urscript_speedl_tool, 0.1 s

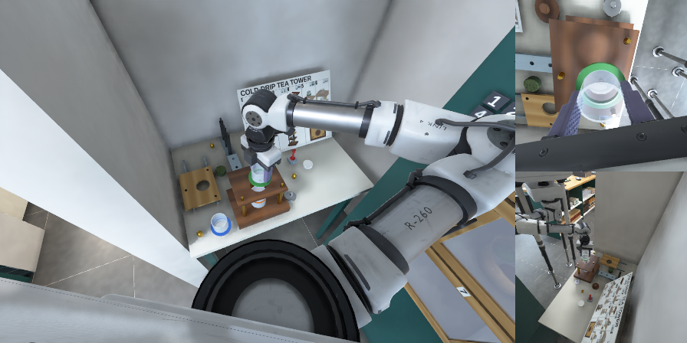R 8 492 358, 0 100 0, 65 -1 -76, 51. Base. Head 9 54. Camera 1448, 0 81 59, 100 0 0

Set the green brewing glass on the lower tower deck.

speedl(in_tool([-0.009, -0.009, 0.031, 0.00, 0.00, 0.00]), a=5)
rq_move(148)
set_base([0.000, 0.000, 0.00])
set_head([0.00, 0.00])
